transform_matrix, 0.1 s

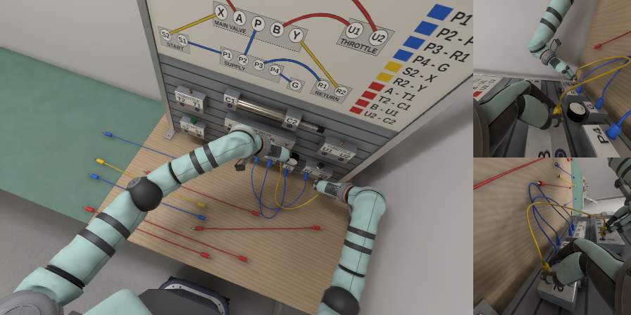R 676 -310 90, 57 -5 -82, 1 100 -5, 2, tips 13 28 105, 14 50 105, 6 37 54. L 677 -135 195, 58 -23 -78, 6 97 -24, 2, tips 13 -28 104, 13 -50 106, 6 -37 55. Base. Camera 256 -41 809, 50 7 -86, 31 -94 11
right matrix: -0.818 0.009 0.575 0.676 -0.023 0.999 -0.048 -0.310 -0.574 -0.053 -0.817 0.090; gripper: 0.002; thumb: 0.013 0.028 0.105; index: 0.014 0.050 0.105; middle: 0.006 0.037 0.054
left matrix: -0.815 0.061 0.576 0.677 -0.093 0.968 -0.234 -0.135 -0.571 -0.244 -0.784 0.195; gripper: 0.002; thumb: 0.013 -0.028 0.104; index: 0.013 -0.050 0.106; middle: 0.006 -0.037 0.055
base: 0.000 0.000 0.000

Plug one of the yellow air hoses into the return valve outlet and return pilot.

right matrix: -0.818 0.009 0.575 0.676 -0.023 0.999 -0.049 -0.310 -0.575 -0.053 -0.817 0.090; gripper: 0.000; thumb: 0.013 0.042 0.100; index: 0.016 0.036 0.100; middle: 0.006 0.038 0.053
left matrix: -0.816 0.060 0.575 0.677 -0.093 0.968 -0.234 -0.135 -0.571 -0.244 -0.784 0.195; gripper: 0.000; thumb: 0.014 -0.037 0.102; index: 0.014 -0.040 0.104
